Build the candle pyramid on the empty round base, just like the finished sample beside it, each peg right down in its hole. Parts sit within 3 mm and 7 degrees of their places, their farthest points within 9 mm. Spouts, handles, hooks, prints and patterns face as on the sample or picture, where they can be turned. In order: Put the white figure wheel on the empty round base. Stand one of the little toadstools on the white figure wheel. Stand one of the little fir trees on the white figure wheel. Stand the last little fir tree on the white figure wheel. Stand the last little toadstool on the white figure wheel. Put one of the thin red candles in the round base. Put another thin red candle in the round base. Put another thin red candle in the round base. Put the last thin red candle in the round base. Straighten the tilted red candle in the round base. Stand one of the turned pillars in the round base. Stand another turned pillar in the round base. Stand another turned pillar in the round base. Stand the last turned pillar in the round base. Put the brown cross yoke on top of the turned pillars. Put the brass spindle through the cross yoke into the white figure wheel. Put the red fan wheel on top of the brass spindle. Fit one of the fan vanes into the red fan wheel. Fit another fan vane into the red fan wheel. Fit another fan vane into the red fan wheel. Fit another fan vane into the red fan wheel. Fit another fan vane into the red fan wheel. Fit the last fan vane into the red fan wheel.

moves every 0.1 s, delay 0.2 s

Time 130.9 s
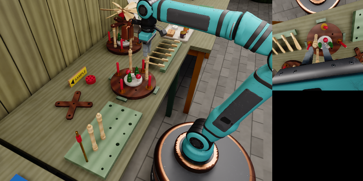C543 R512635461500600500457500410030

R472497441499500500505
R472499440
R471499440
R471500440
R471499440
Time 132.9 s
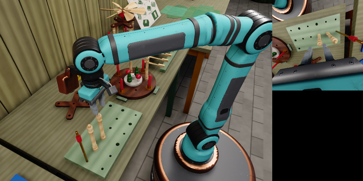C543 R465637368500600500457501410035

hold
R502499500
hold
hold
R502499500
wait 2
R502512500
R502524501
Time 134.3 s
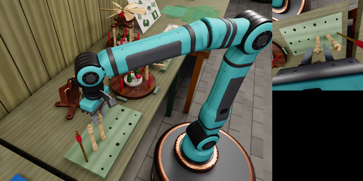C543 R465648368500600500457500410035

hold
hold
R501498500500500500474
hold
hold
R501499500
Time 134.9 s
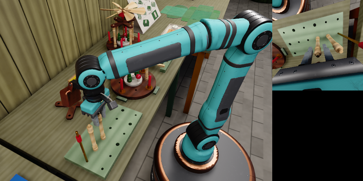C543 R465649368500600500457500410020

R501493500
R501484500
R501476500
R502474500
R502479500
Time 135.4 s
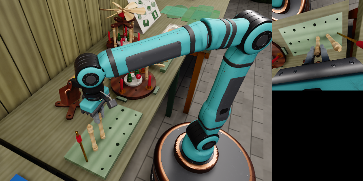C543 R465645368500600500457500410020

hold
hold
R501498500
hold
hold
hold
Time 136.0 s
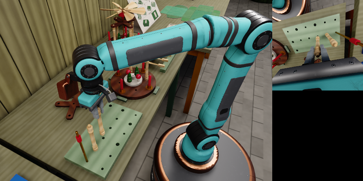C543 R465640368500600500457500410020

R500493516
R498489533
R497488551
R496493561
R497497566
R498500568
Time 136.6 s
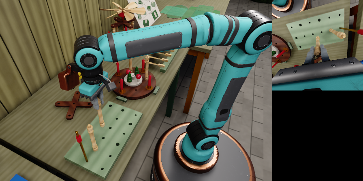C543 R463637382500600499457499410020

R501501569
R503501569
R507501569
R510501569
R514501568
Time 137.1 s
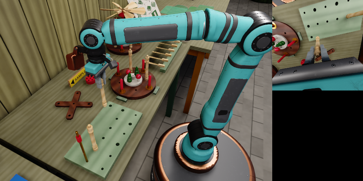C543 R464638414500600499457499410020

R516501567
R520501566
R522501566
R523503563
R522506558
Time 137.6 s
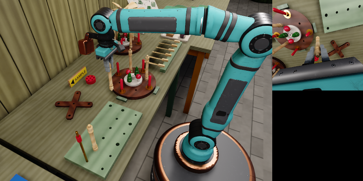C543 R470639440500600499457499410020

R517512545501500500500
R512516530
R506513515
hold
hold
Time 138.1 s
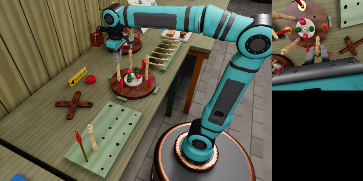C543 R477644458500600499457499410020

hold
hold
hold
hold
R500499499
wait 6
R501502501
R500506501
R500510501
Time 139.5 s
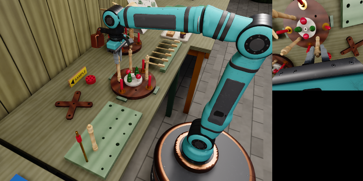C543 R476644459500600500457500410020

R501512500
R501515500
R501516499
R501514500
hold
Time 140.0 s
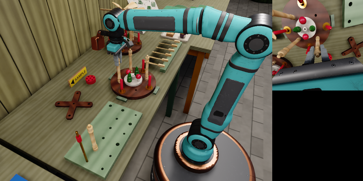C543 R476649459500600500457500410020

R501507500
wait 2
R501502500
R501499500500500500510
R501498500
hold
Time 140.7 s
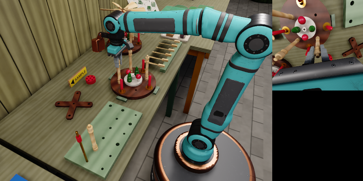C543 R476650459500600500457500410020

hold
R501496499
R501485499
R501472499
R501462499
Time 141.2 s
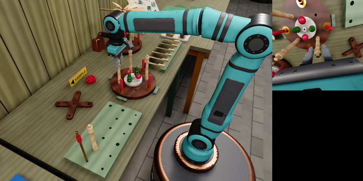C543 R476650459500600500457500410030

R500462496500499500500
R498469482500495500500
R495478465500491500500
R493487448500488500500
R491492439500487500505
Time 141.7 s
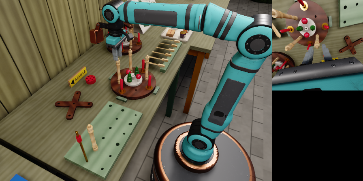C543 R476635454500600500461500408030

R490496434500486500500
R489497432500486500500
R489498432499486500500
R490498432499487500500
R490499432499487500500
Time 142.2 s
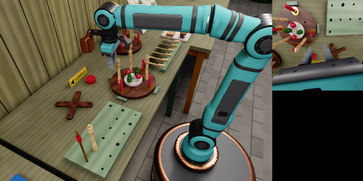C543 R471633429500600501479501402035

R490498432499486500500
R489499432499486500500
R489498432499486500500
R489499432499487500500
R490499432499486500500
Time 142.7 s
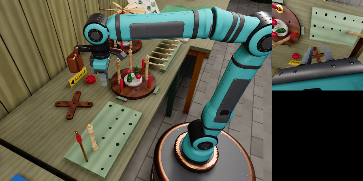C543 R466633397500600501502501400035

R490500432499486500500
R490500432499486500500
R490502434499487500500
R490504439499487500500
R493510452499489500500
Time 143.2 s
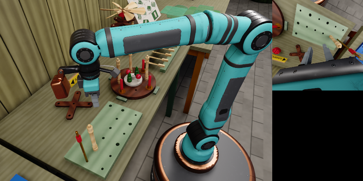C543 R461633371500600501520501402035

R495514468499492500500
R498512483499495501500
hold
hold
hold
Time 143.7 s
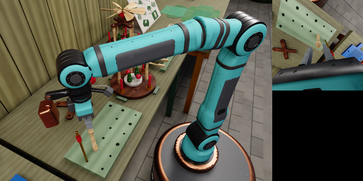C543 R458637355500600500533500406035

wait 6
R502498501
hold
hold
hold
hold
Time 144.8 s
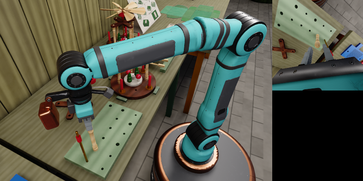C543 R458637355500600500533500406035

R502512500
R502524500
R502531500
R501527500
R501518500500500500500
R501509500
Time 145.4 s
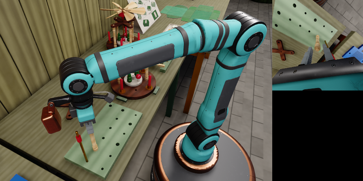C543 R458645355500600500533500406035

R501503500
hold
R501499500500500500474
hold
hold
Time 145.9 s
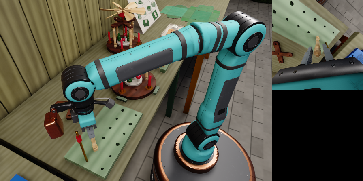C543 R458649355500600500533500406033

hold
R502497500
R502488500
R502479500
R501474500
R501476501
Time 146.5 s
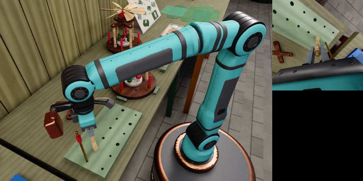C543 R458646355500600500533500406020

R501483500
hold
hold
hold
hold
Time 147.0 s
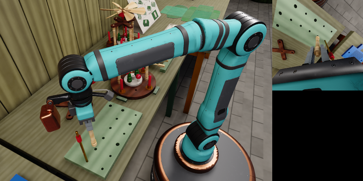C543 R458640355500600500533500406020

R508494514
R514489529
R522488545
R525492553
R527497557
R528499558
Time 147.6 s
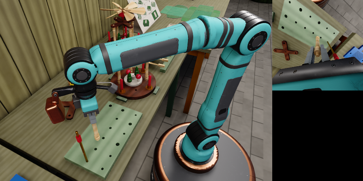C543 R464637367500600499533500406020

R528500558
R528500558
R528500558
R528501559
R528501559
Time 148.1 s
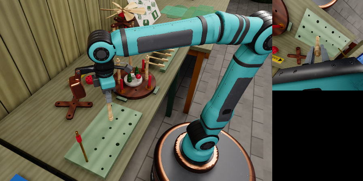C543 R475638392500600499533499406020

R527501559
R527501558
R527500558
R527501558
R527502558
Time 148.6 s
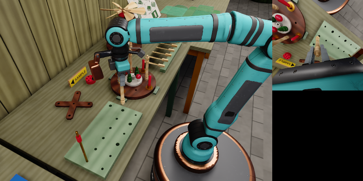C543 R486638415500600499533499406020

R526504556
R524506552
R519511540
R513515527
R507512513
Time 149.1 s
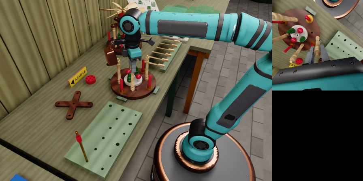C543 R498641440500600499533499406020

R503506505
hold
hold
hold
hold
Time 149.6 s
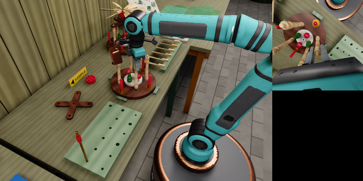C543 R499644444500600500533500406020

R500499499
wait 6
R501503499
R501507499
R501511499
R500512500
R500514500
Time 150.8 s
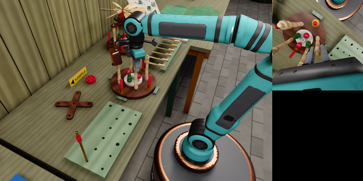C543 R499646444500600500533500406020

R501516499
R501515499
hold
hold
hold
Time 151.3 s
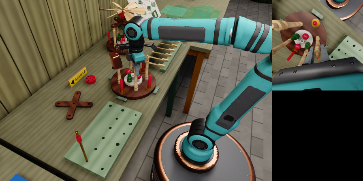C543 R499651444500600500533500406021

hold
R501502499
R501500499500500500510
R501499499
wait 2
R501496500
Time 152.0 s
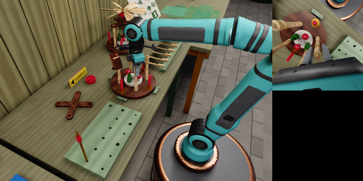C543 R499651444500600500533500406030

R500485500
R500472500
R500463499500501500500
R498463498500502500500
R487476495500507500500
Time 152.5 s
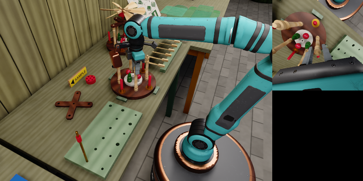C543 R499645444500600500533500406030

R473492491500513500500
R457509487500519500500
R446518484500522500540
R441523482500523500540
R440525481500523500540
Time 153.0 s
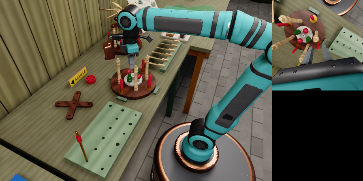C543 R489640441500600500517500402031

R440526481500522501521
R440527481500522501500
R439527481500522501500
R439527482500522501500
R440527482499522501500
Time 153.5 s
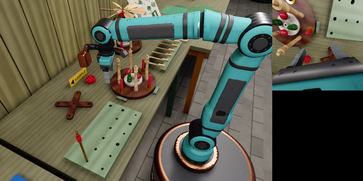C543 R462651433500600501483501401083

R441527482499522501500
R441529482500523501500
R443531483500523500500
R448535484500523501500
R455537486500522501500
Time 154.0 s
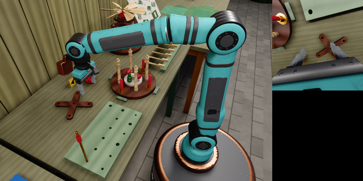C543 R436664425500600500451500413083

R469537490500519501500
R482532495500514501500
R493521498
hold
hold
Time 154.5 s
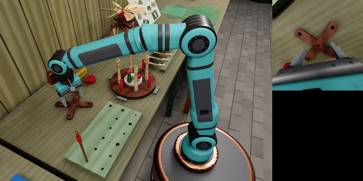C543 R420680421500600500428500431083

R502499500500500500500
hold
R501500500
R501505500
R501510500
R502511500
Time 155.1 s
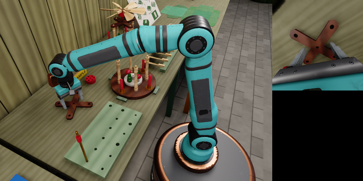C543 R419682420500600500428500431083

R501507501
hold
hold
hold
R501498500500500500469
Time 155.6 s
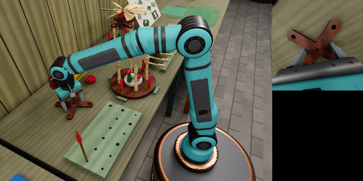C543 R419685421500600500428500431083

hold
hold
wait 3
R502495500
R502489500
R501483500
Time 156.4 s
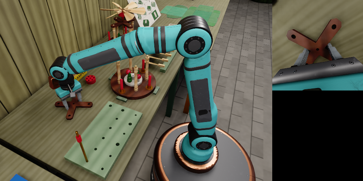C543 R420685421500600500428500431064

R501481500
R501485500
hold
hold
hold
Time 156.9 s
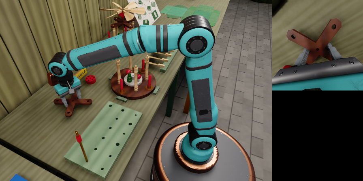C543 R420679421500600500428500431064

R501498500
hold
hold
R502497500
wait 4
R503481502500499500500
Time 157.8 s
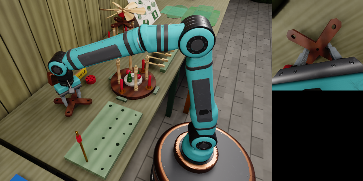C543 R420679421500600500428500431064

R507464504500498500500
R515447508500497501500
R524444512500497500500
R533446518500497500500
R540452522500496500500
R546459526500496500500
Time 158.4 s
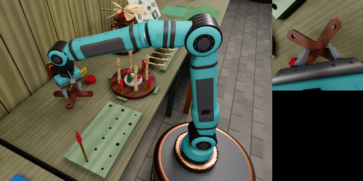C543 R425662424500600500430500429064

R550464527500496500500
R553468529500497500500
R554470529500497499500
R554471529500497499500
R554472530500497499500
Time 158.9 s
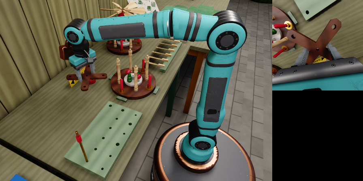C543 R445646435499600500434499425064

R554471530501497500500
R554471530501497500500
R554472529501496500500
R554474530500496500500
R555478530500496499500
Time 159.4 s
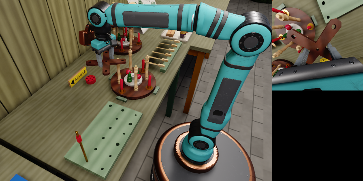C543 R468634448499600500438500422064

R554484530500496499500
R548497526501496499500
R539510522501496500500
R526522514
R514527508500498500500
